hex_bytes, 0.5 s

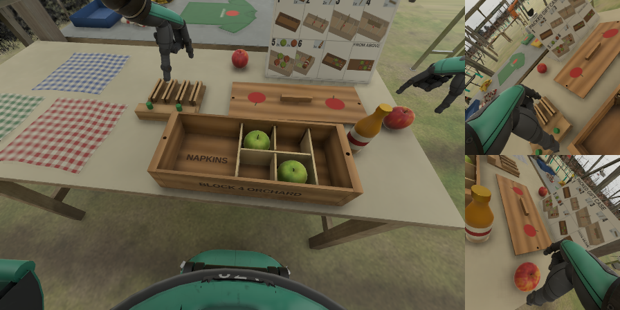R 526 336 409, 0 100 1, -63 0 78, 60, tips 15 -4 124, 15 98 125, 6 44 74, -10 40 66, -22 39 60. L -132 242 430, 0 100 -1, -39 -1 -92, 65, tips 15 7 124, 15 -101 125, 6 -44 74, -10 -40 66, -22 -39 59. Base. Head 3 49. Camera 451, -1 83 55, 100 1 0

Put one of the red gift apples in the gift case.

7F67F699080180181E5F6800800800800800800800800800800800800800800800800800800800800800539800800800800800800800800800800800800800800800800800800800800
